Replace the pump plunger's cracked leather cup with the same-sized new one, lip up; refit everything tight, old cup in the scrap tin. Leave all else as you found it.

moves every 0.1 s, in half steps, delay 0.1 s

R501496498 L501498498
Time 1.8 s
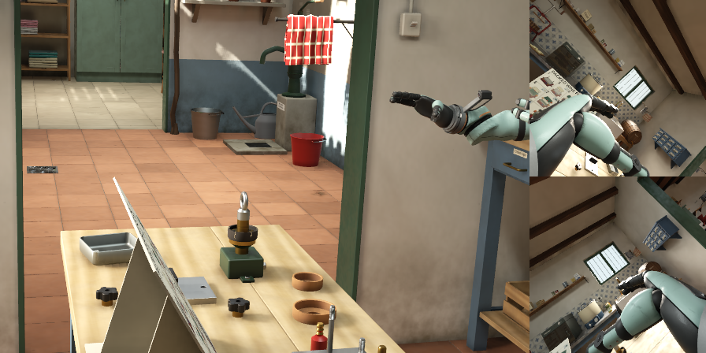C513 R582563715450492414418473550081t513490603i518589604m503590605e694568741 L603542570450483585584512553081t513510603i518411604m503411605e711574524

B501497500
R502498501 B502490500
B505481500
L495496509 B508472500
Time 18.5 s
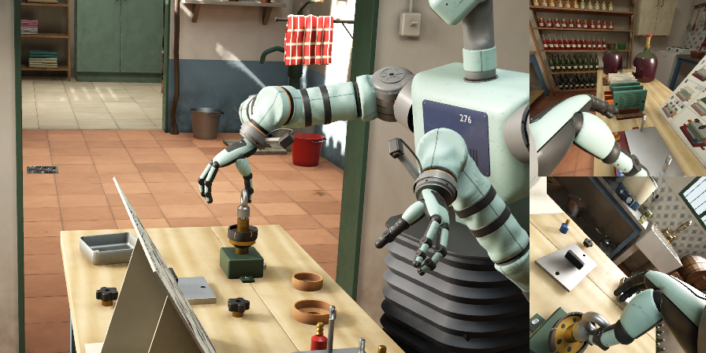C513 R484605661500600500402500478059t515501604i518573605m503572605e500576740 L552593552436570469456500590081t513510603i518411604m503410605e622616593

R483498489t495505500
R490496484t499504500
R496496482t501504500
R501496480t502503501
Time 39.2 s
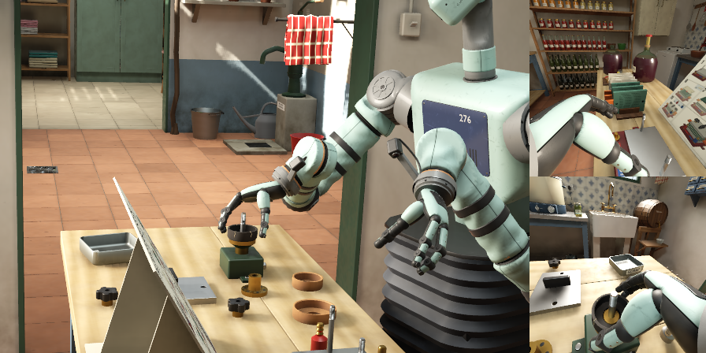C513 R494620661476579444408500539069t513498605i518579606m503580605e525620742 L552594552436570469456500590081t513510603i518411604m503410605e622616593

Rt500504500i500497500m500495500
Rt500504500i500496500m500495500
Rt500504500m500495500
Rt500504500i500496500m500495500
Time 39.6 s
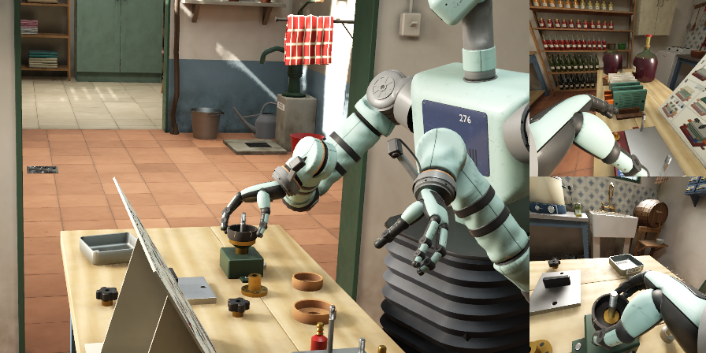C513 R494620661476579444408500539057t513504605i518574606m503573605e525620742 L552594552436570469456500590081t513510603i518411604m503410605e622616593

Rt500504500i500497500m500495500
Rt500499500i500496500m500500499
Ri500496500m500501500
Ri500496500m500501500
Rt500504500i500499500m500498500
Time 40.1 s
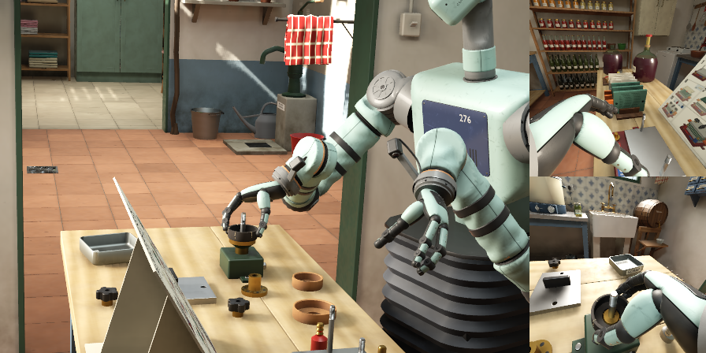C513 R494620661476579444408500539056t513503605i518571606m503572605e525620742 L552594552436570469456500590081t513510603i518411604m503410605e622616593

Rt500513500i500496500m500495500
Rt501520499i500491499m500493499
Rt501520498i500489499
Rt501520498i499487499m500492499
R502488501
R502472501e516510479
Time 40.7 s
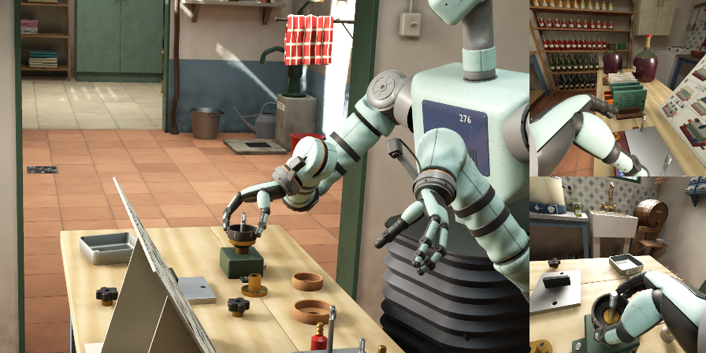C513 R494620661476579444408500539052t513506605i518570606m503571605e525620742 L552594552436570469456500590081t513510603i518411604m503410605e622616593

R501456503e526516464
R502448501e528514456
R502444501501500503500e527510449
R501442503e525506443
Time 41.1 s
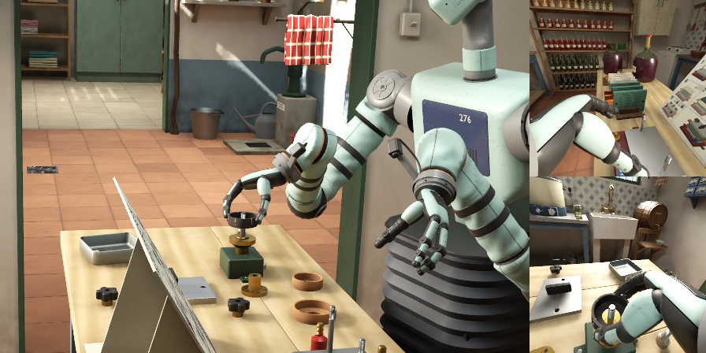C513 R494611661477579444408501539052t513506605i517570606m503571605e532623732 L552594552436570469456500590081t513510603i518411604m503410605e622616593

R487452504e511496458
R467468507e483484489
R443490513500502500500e458476523
R423516518500504500500
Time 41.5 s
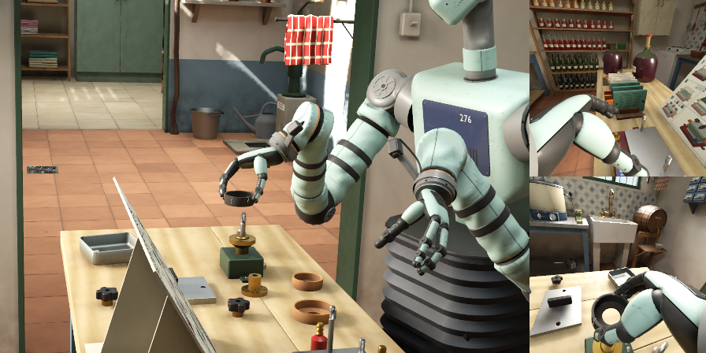C513 R489603661476580444408500539052t513506605i517570606m503571605e530621729 L552594552436570469456500590081t513510603i518411604m503410605e622616593

R410528521
R407532522497502501500
R409532522e460466556
R410532521499502502500e465466545
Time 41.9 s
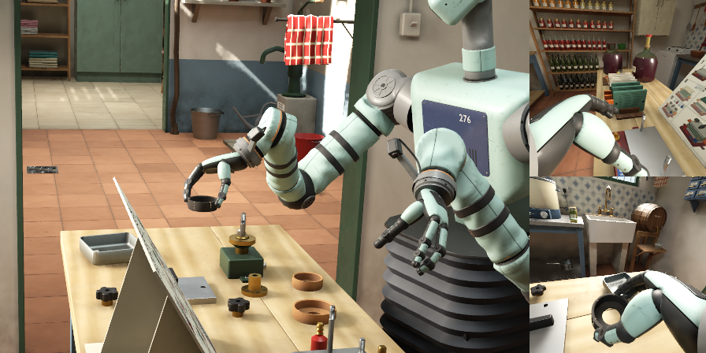C513 R469609665475580445409500541052t513506605i517570606m503571605e520614741 L552594552436570469456500590081t513510603i518411604m503410605e622616593

R410534521499504502500e470468532
R407534522
R407532522499502502500
R410532521499502502500
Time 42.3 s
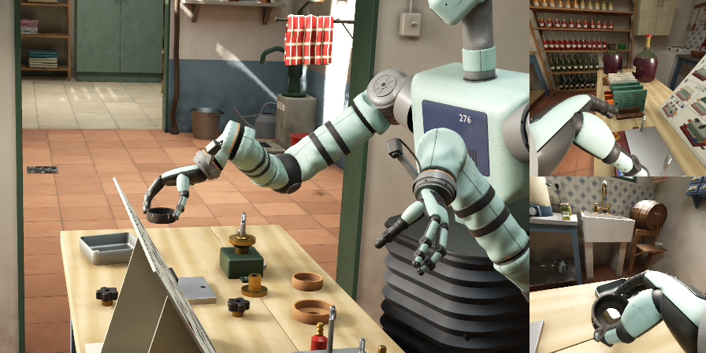C513 R449617669474580445410500543052t513506605i517570606m503571605e514607745 L552594552436570469456500590081t513510603i518411604m503410605e622616593

R420530519499504502500
R433524517
R452522513t499519498
R478524507
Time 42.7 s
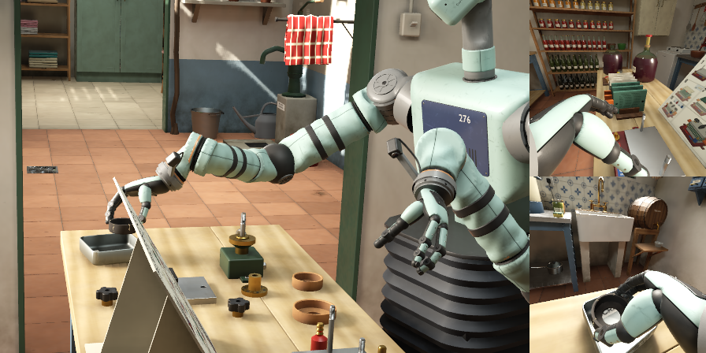C513 R432624672473579446410500545052t513506605i517570606m503571605e511603743 L552594552436570469456500590081t513510603i518411604m503410605e622616593

R494518503
hold
hold
R504498502
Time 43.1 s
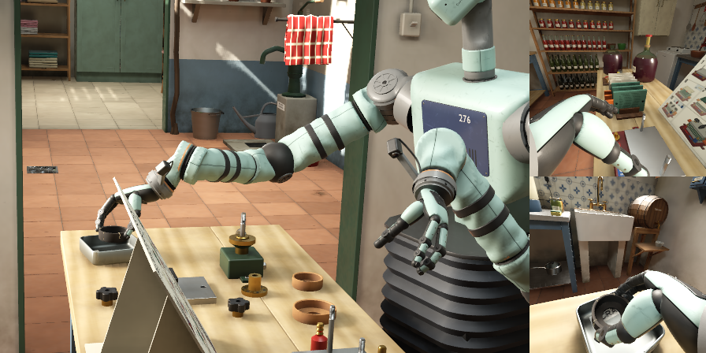C513 R430628673473579445410500545052t512506605i517570606m503571605e511603743 L552594552436570469456500590081t513510603i518411604m503410605e622616593

hold
R501502503497502501500
R501512507
R500520509t502519498i500487498
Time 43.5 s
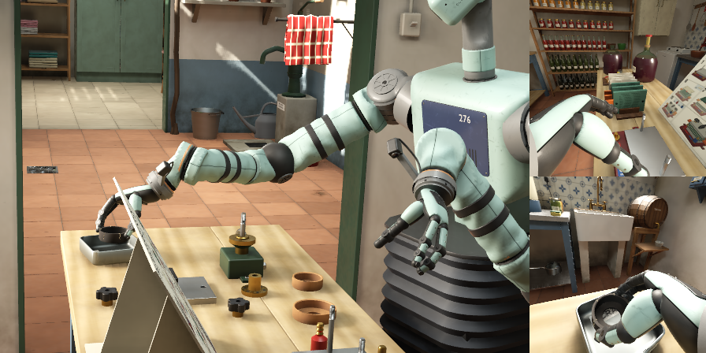C513 R430629673472579445411500545052t512506605i517570606m503571605e512604744 L552594552436570469456500590081t513510603i518411604m503410605e622616593

R499526506500502500500e501500498
R501526503
R504522502
R504514500
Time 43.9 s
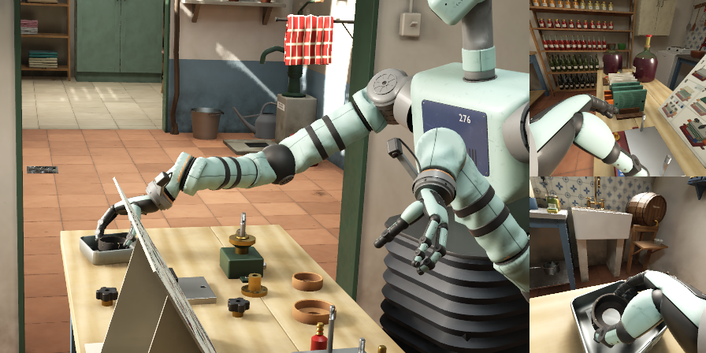C513 R429635674471579445411500546052t513506605i518569605m503570605e512605744 L552594552436570469456500590081t513510603i518411604m503410605e622616593

hold
hold
hold
hold
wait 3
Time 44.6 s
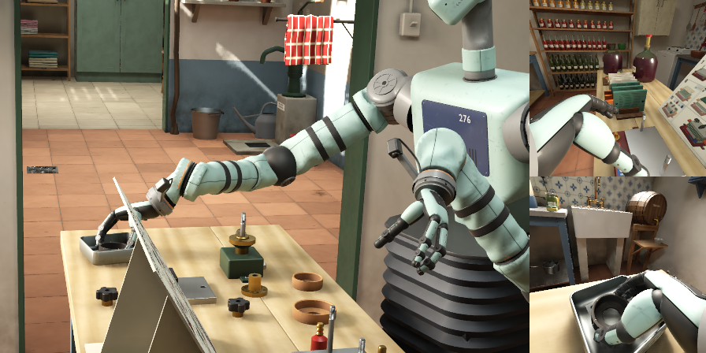C513 R430636674471579445411500546052t513506605i518569605m503570605e513605744 L552594552436570469456500590081t513510603i518411604m503410605e622616593

Rt501510500i500494500m500496500
Rt501500500i500499500m500499500
Rt500499500i500501500m500501500
R502496501t500499500i500502500m500502500
Rt499499500i500502500m500503500
Rt499498500i500503500m500503500
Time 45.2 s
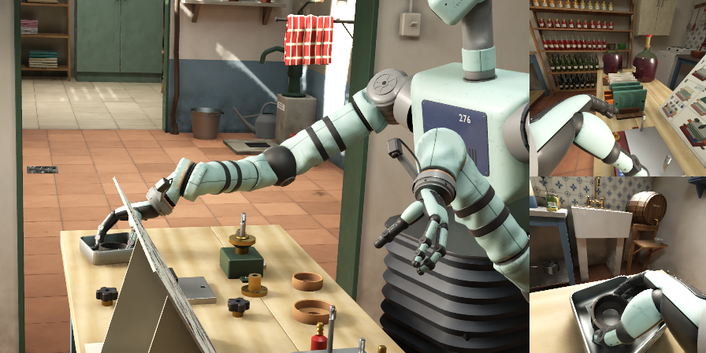C513 R430636674471579445411500546056t513503605i518572605m503572606e512605744 L552594552436570469456500590081t513510603i518411604m503410605e622616593

Rt500494500i500508500m500508500
Rt500495500
Rt500498500
hold
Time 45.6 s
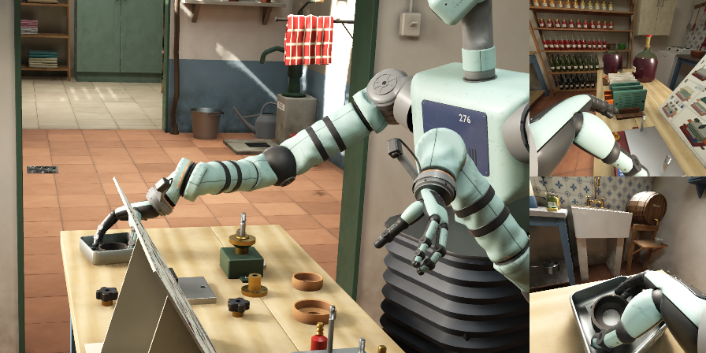C513 R430636674471579445411500546068t513498605i518579605m503579606e512605744 L552594552436570469456500590081t513510603i518411604m503410605e622616593

R502494501m501500500
R503488504
R503478506
R506464510
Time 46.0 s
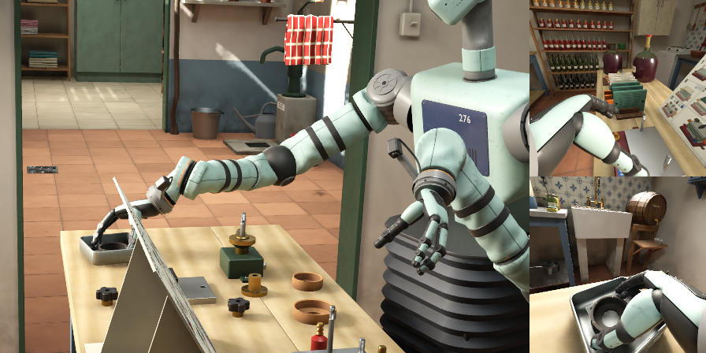C513 R430634674471579445411500546068t512499605i518580605m504580606e512605744 L552594552436570469456500590081t513510603i518411604m503410605e622616593

R513450509
R525438509500498500500
R545438501
R572448488500496500500e507510513
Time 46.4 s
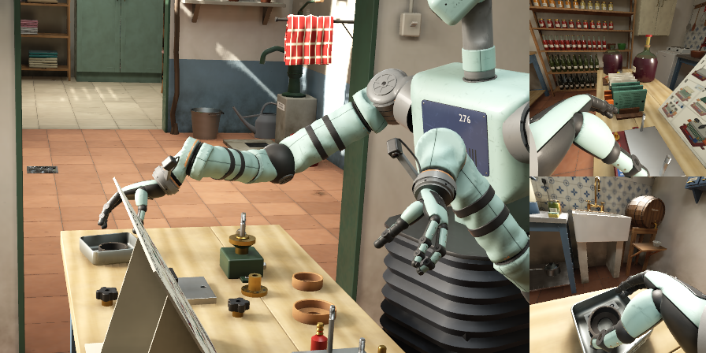C513 R435622675472578445411500545068t512499605i518580605m504580606e512605748 L552594552436570469456500590081t513510603i518411604m503410605e622616593

R588456478500494500500
R594460475501494498500
R597460474501494498500
R597460474501494498500
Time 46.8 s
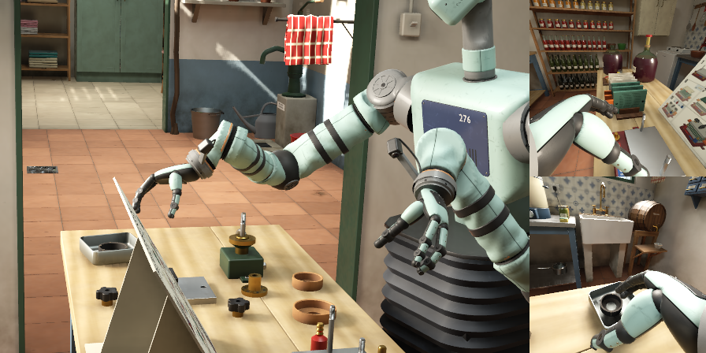C513 R455614671474579444409500542068t512499605i518580605m504580606e516610748 L552594552436570469456500590081t513510603i518411604m503410605e622616593

R595460473501494498500e518520471
R595460473501494498500
R597460474501494498500
R597460474501494498500
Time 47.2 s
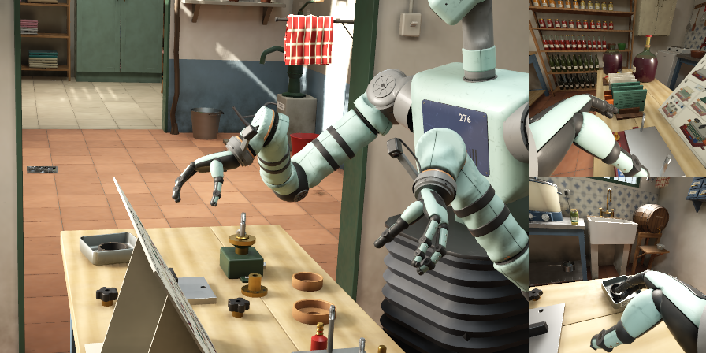C513 R476605665477579443408500538068t512499605i518580605m504580606e521616739 L552594552436570469456500590081t513510603i518411604m503410605e622616593

R597462474503492499500
R597462474e550522422
R594480475501494498500
R590514475501494498500
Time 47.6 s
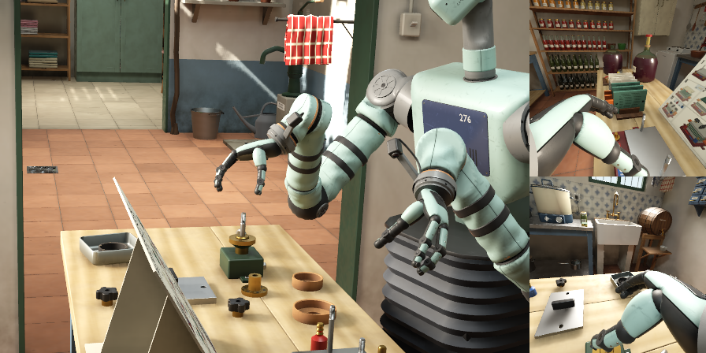C513 R496599660479579442406500534068t512499605i518580605m504580606e533621724 L552594552436570469456500590081t513510603i518411604m503410605e622616593

R584544478501494498500
R577562482e528528524
R573570482500496500500
R570574483500494500500
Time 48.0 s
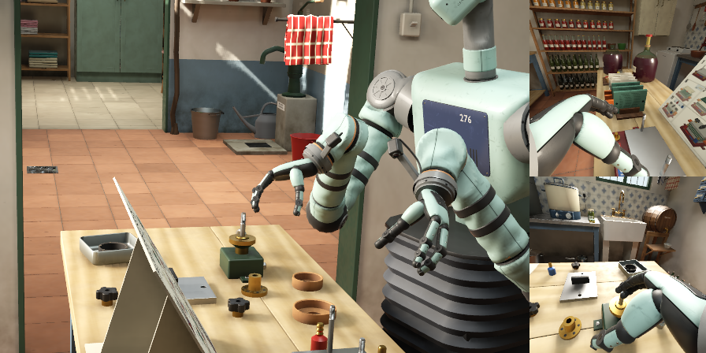C513 R513611655481579442405499531068t512499605i518580605m504580606e541628727 L552594552436570469456500590081t513510603i518411604m503410605e622616593

R565568484501494498500e531522523
R556556489
R543542491
R531530493501498498500
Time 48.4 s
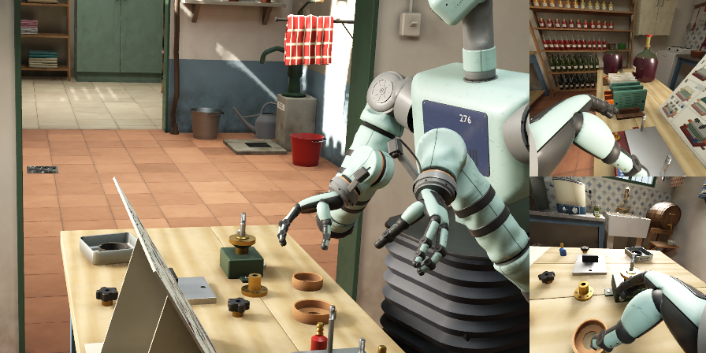C513 R526624652482580442404499529068t512499605i518580605m504580606e547632731 L552594552436570469456500590081t513510603i518411604m503410605e622616593

R520516497
R509506500498498499500
hold
hold
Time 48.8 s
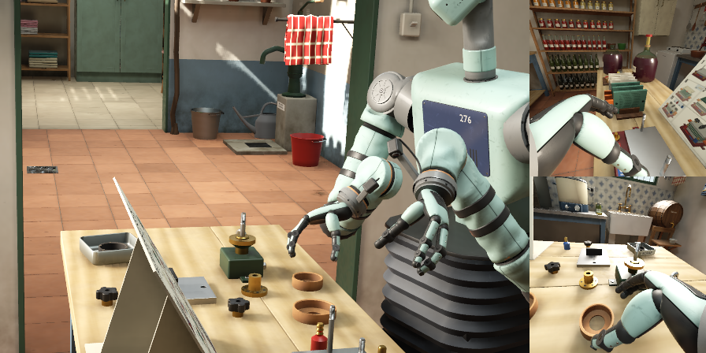C513 R528627651483580442404500527068t512499605i518580605m504580606e547632732 L552594552436570469456500590081t513510603i518411604m503410605e622616593

hold
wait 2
R498498504
hold
hold
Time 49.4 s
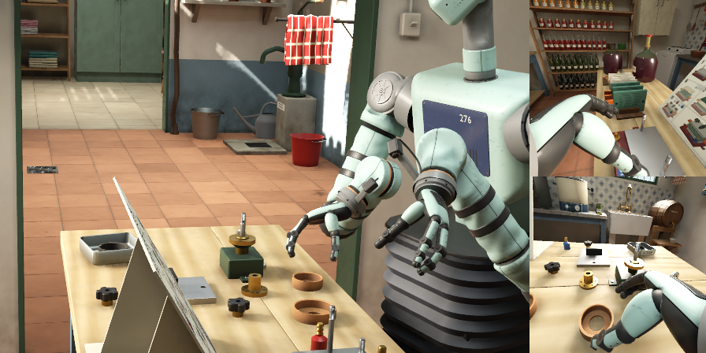C513 R528627651484580442404500527068t512499605i518580605m504580606e547632732 L552594552436570469456500590081t513510603i518411604m503410605e622616593

hold
R499508497t500498500i500502500m500502500
R497518489
R494526486502500501500
R493530483e478488500
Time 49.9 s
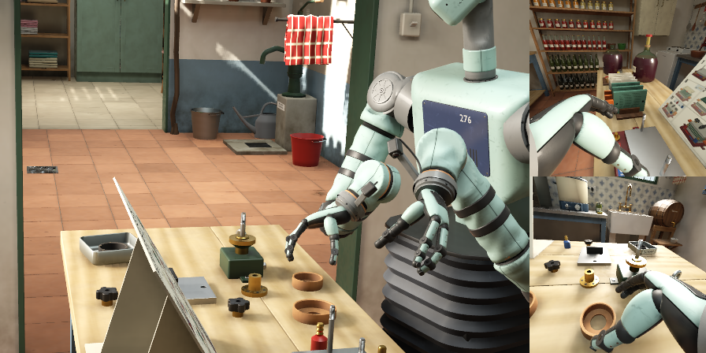C513 R527630649484580442404500527072t512497605i518582605m504581606e545631732 L552594552436570469456500590081t513510603i518411604m503410605e622616593

R495526484
R496522487501498498500
R497514492
R497508496
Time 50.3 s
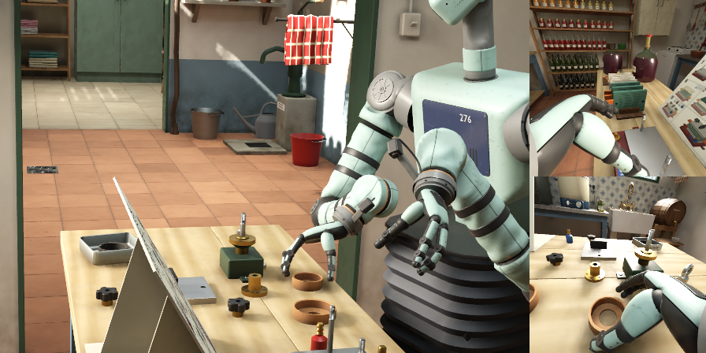C513 R526637645484580443404500527072t512497605i518582605m504582606e543630732 L552594552436570469456500590081t513510603i518411604m503410605e622616593

R500502500
hold
hold
Rm499500499
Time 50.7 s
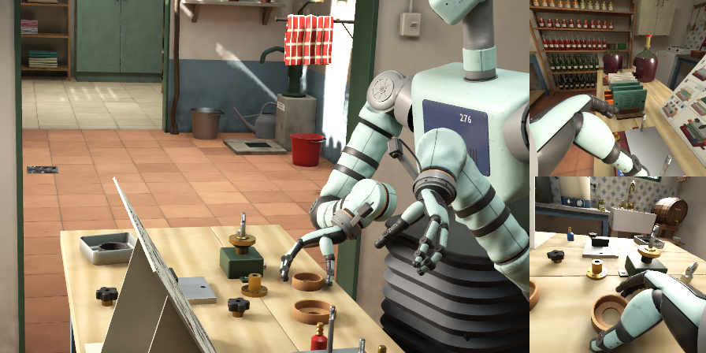C513 R526637645484580443404500527068t513499605i518579605m503581605e542630732 L552594552436570469456500590081t513510603i518411604m503410605e622616593

Rt500503500i500497500m499498500
Rt500505500i500495500m499496500
Rm500495500
Rt500504500i500496500m500495500
Rt500504500i500495500m500495500
Rt500504500i500495500m500495500
Rt500504500i500495500m500495500
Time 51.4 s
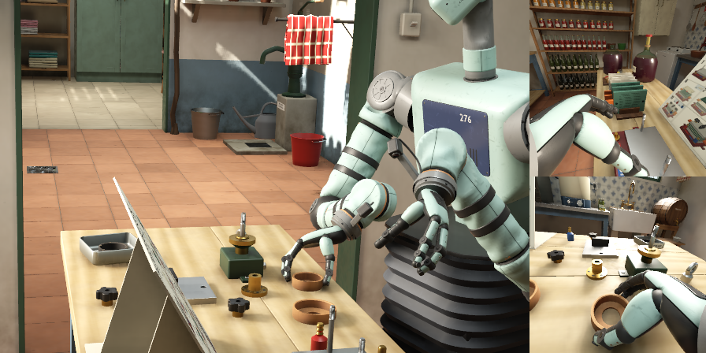C513 R526637645484580443404500527058t513504605i518573605m504576605e542630732 L552594552436570469456500590081t513510603i518411604m503410605e622616593

Rt500504500i500495500m500495500
Rt500499500i500500499m500495500
Rt500499500i500501500m500495500
Rt500503500i500498500m500499500
Rt501513500i500493501m500498500
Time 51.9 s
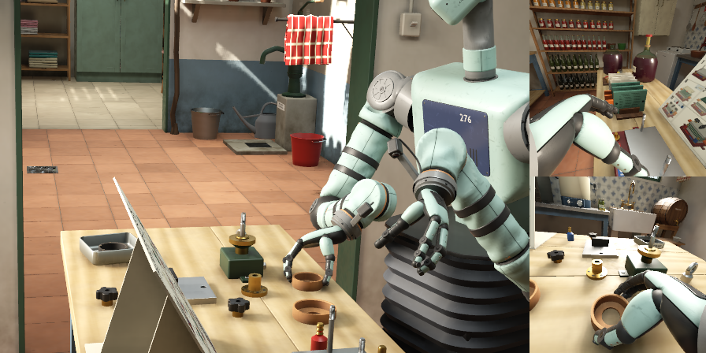C513 R526637645484580443404500527055t513504604i518572605m504571605e542630732 L552594552436570469456500590081t513510603i518411604m503410605e622616593

Rt501520498i500488499m500496499
Rt501521498i500488499m500495499
Rt501521498i499487499m500493499
Ri499486499
R499494502
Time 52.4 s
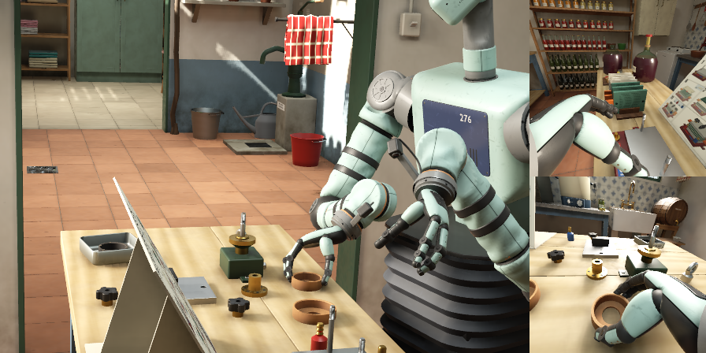C513 R526637645484580443404500527052t513507605i518571605m504571605e542630732 L552594552436570469456500590081t513510603i518411604m503410605e622616593

R501480503
R501460503
R492446507499502502500e500496482
R480434512e497494480
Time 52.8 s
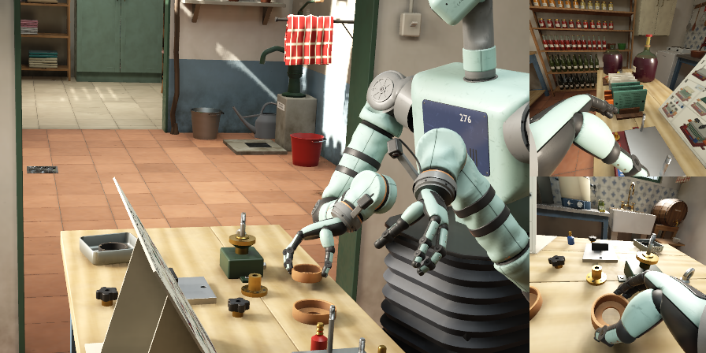C513 R525630645484580443404500527052t513507605i518571606m503571605e543630729 L552594552436570469456500590081t513510603i518411604m503410605e622616593

R466422518500504500500e500494475
R456412524500506500500e501490469
R449410528499506502500e499486463
R446414530499508502500e495484461
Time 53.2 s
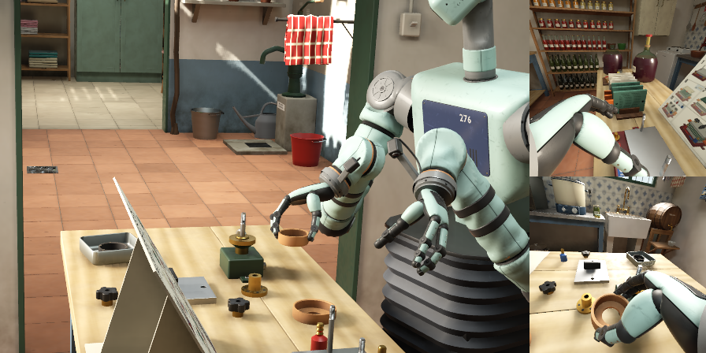C513 R515612650482580443405500530052t513507605i518571606m503571605e544628723 L552594552436570469456500590081t513510603i518411604m503410605e622616593

R434432535499510502500e480482478
R424456542499510502500e462480503
R424478542499510502500e455484526
R433494537499510502500e456486536
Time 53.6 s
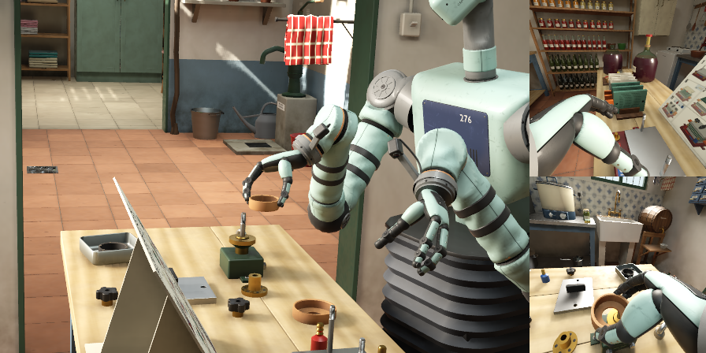C513 R500603658478580444407500537052t513507605i518571606m503571605e538624722 L552594552436570469456500590081t513510603i518411604m503410605e622616593

R460508524
R485516512
R497512505
hold
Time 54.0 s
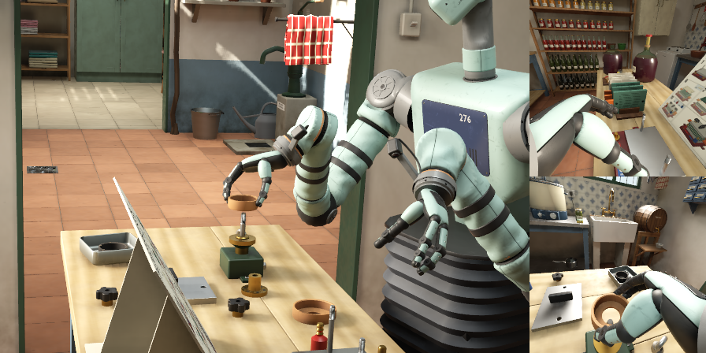C513 R494606661476580444408500539052t513507605i518571606m503571605e534624728 L552594552436570469456500590081t513510603i518411604m503410605e622616593

hold
hold
R502504501
R502512501
R502526501
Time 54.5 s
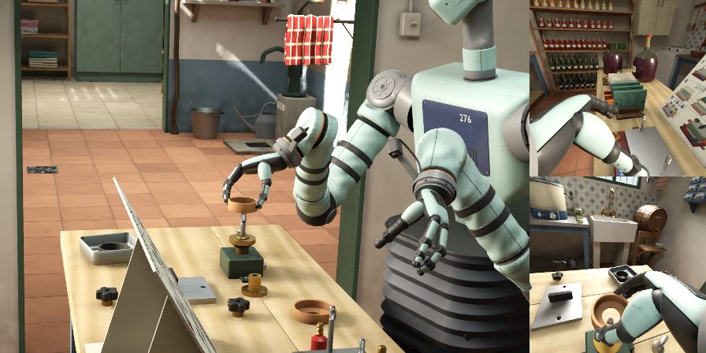C513 R494607661476580445408500539052t513507605i518571606m503571605e534624729 L552594552436570469456500590081t513510603i518411604m503410605e622616593

R502536501e509512523
R501540503
R501538503
R501528503
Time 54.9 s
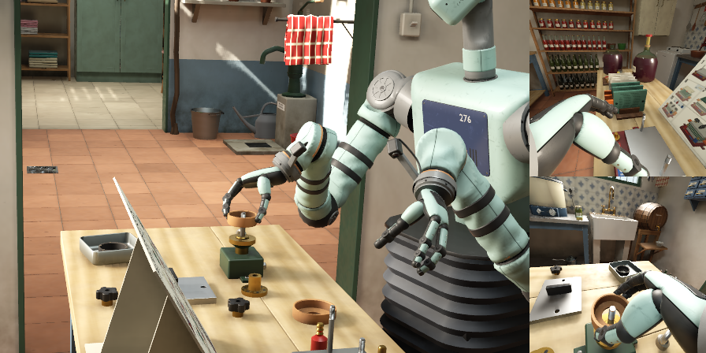C513 R494615661476580445408499539052t513507605i518571606m503571605e535626735 L552594552436570469456500590081t513510603i518411604m503410605e622616593

R501518503
R501512503
R502508501
hold
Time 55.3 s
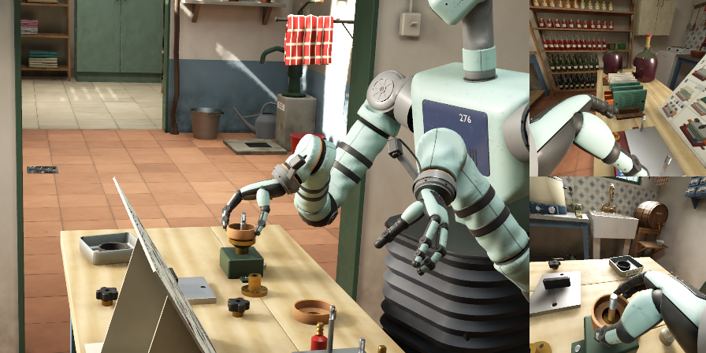C513 R494620661476580444408500539052t513507605i518570606m503571605e536627737 L552594552436570469456500590081t513510603i518411604m503410605e622616593

R501500503
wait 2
Rt500516498i500490499m500495499
Rt500505500i500497500m500498500
Rt500499500i500501500m500501500
Rt500499500i500502500m500502500
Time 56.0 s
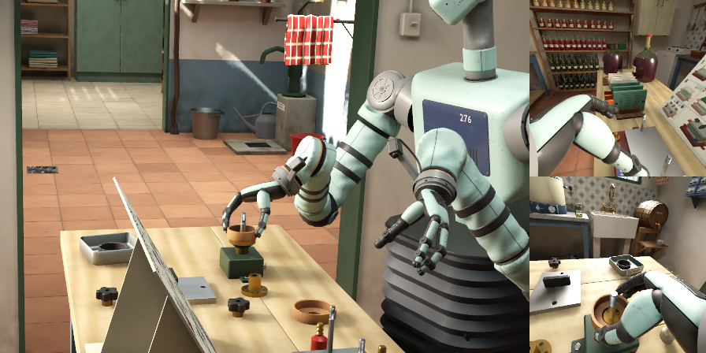C513 R494620661476580444408500539054t513505605i518571606m503572605e536627737 L552594552436570469456500590081t513510603i518411604m503410605e622616593

Rt500499500i500502500m500502500
Rt500498500i500502500m500503500
Rt500495500i500506500m500506500
Rt500494500i500507500m500507500
Rt500496500m500505500
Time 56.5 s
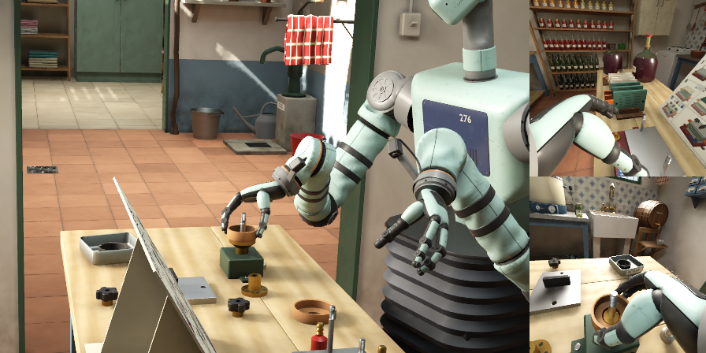C513 R494620661476580444408500539062t513501605i518576606m503576605e536627737 L552594552436570469456500590081t513510603i518411604m503410605e622616593

hold
hold
R503492504
R503486506
R506474514
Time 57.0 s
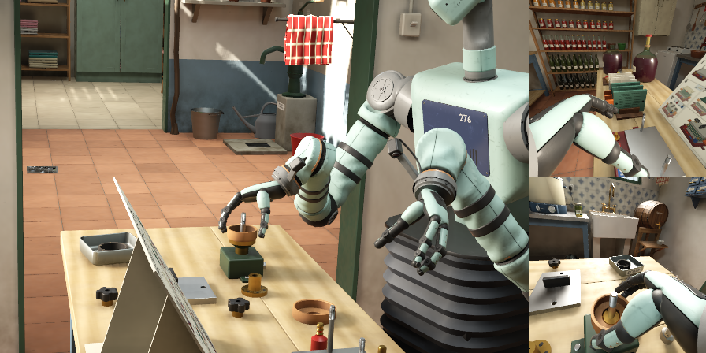C513 R494619661476580444408500539069t513498605i518580606m503579605e536627737 L552594552436570469456500590081t513510603i518411604m503410605e622616593

R509464518e503500490
R511460510504494500500e499496479
R512462499509488500500e496492469
R509474482516482499500e488486467
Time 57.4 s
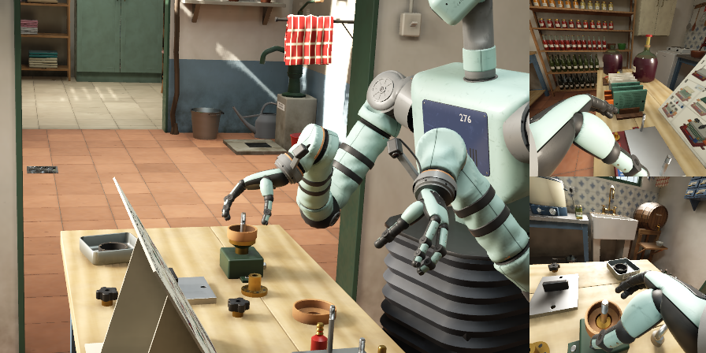C513 R496612663478581445407499536069t513498605i518580606m503579605e537627733 L552594552436570469456500590081t513510603i518411604m503410605e622616593

R506486467522476500500e478478468
R505492460522474500500e475474471
R505494460522472500500e475472471
R505498460523472499500e474472473
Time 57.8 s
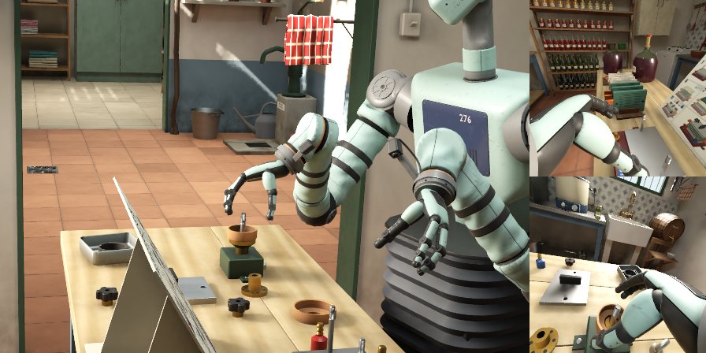C513 R497610656487589456402494518069t513498605i518580606m503580605e532622726 L552594552436570469456500590081t513510603i518411604m503410605e622616593

R507502461523472499500e475470475
R505508460522472500500e474470480
R506514458522474500500e473468483
R506522458522474500500
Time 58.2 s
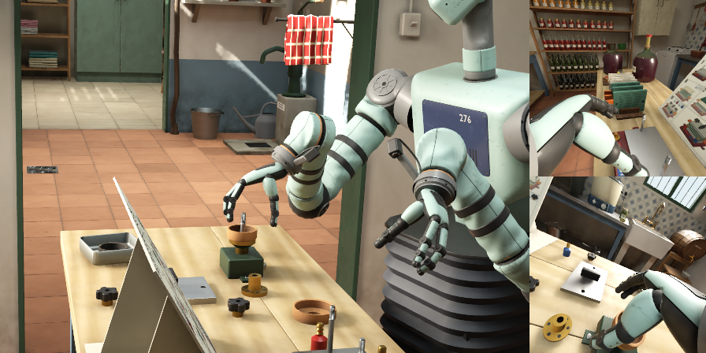C513 R498613647495596471400493496069t513498605i518580606m503580605e527615720 L552594552436570469456500590081t513510603i518411604m503410605e622616593

R505528460521472499500
R505530460521472499500
R506530463521474499500
R506526467519476499500
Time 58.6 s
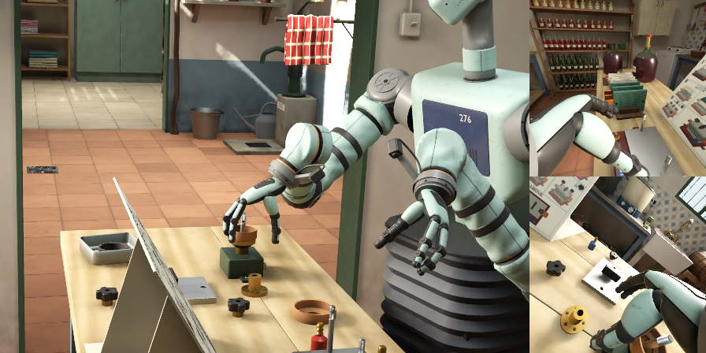C513 R500619638499599488403496475069t513498605i518580606m503580605e523609716 L552594552436570469456500590081t513510603i518411604m503410605e622616593

R504520471516480499500
R504514479511486501500
R504508488506490501500
R502502496
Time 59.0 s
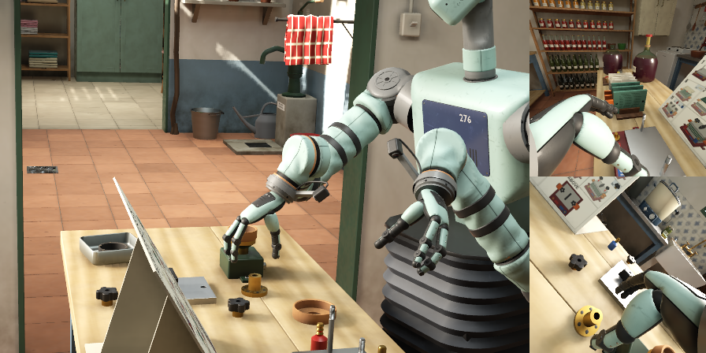C513 R501624632500600499407500462069t513498605i518580606m503580605e523605712 L552594552436570469456500590081t513510603i518411604m503410605e622616593

hold
hold
R503506504t500503500i500498500m500497500
R503518504t500505500i500496500m500495500
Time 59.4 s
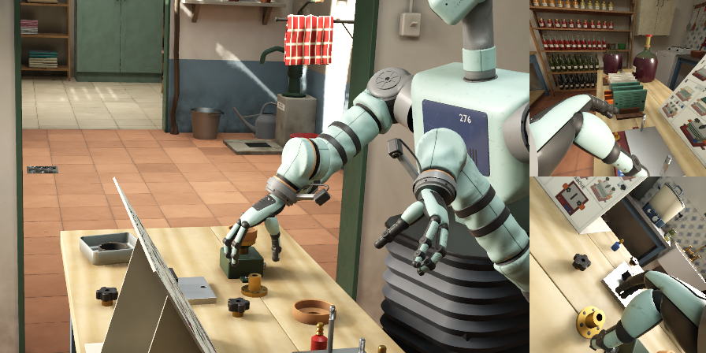C513 R501625632500600500408500461069t513498605i518580606m503579605e523606712 L552594552436570469456500590081t513510603i518411604m503410605e622616593

R501524503m500495500
R501528503t500505500i500496500m500495500
R501526503t500505500i500496500m500495500
R501520503i500496500m500495500
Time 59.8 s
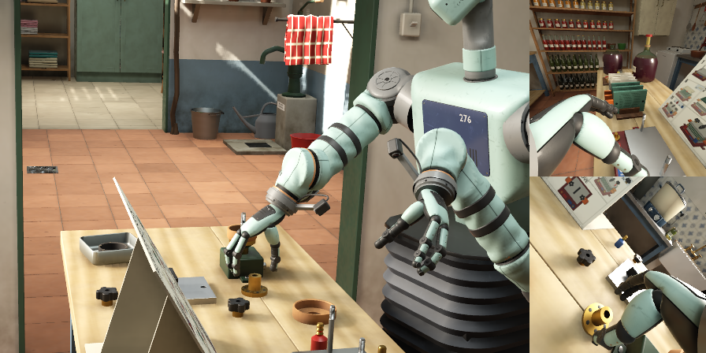C513 R501631632500600500408500461058t513504605i518575606m503574605e523607714 L552594552436570469456500590081t513510603i518411604m503410605e622616593

R503512504t500504500i500496500m500495500
R503506504t500504500i500496500m500495500
R501502503t500504500i500496500m500495500
Rt500504500i500495500m500495500
